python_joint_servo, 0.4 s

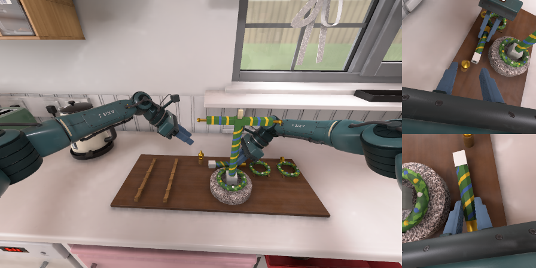R joints 95 24 -125 51 -25 61 92, 609 -135 32, 0 59 -80, 100 1 1, 21. L joints 90 27 -88 63 -57 59 -51, 619 46 145, 15 -70 -70, -98 -21 0, 40. Torso joints 372. Base. Head 0 31. Camera 119 0 461, 86 0 -51, 0 -100 0
right.servo_j([1.665, 0.424, -2.176, 0.898, -0.435, 1.061, 1.614])
right.gripper.move(0.021)
left.servo_j([1.562, 0.473, -1.534, 1.105, -1.003, 1.033, -0.888])
left.gripper.move(0.040)
torso.move(0.372)
base.move(0.000, 0.000, 0.000)
head.move(0.001, 0.539)

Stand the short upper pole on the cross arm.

right.servo_j([1.743, 0.482, -2.157, 0.966, -0.466, 1.078, 1.555])
right.gripper.move(0.000)
head.move(0.002, 0.537)
